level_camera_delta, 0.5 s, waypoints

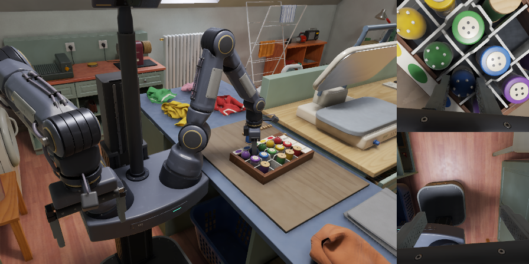R -195 461 402, 0 100 0, -84 0 -55, 110. L 278 678 1049, 14 99 -2, -14 0 -99, 38. Base. Camera 1598, 2 50 87, 100 -4 0

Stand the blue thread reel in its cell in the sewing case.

R500500500 L501495500500500500515 B500500500
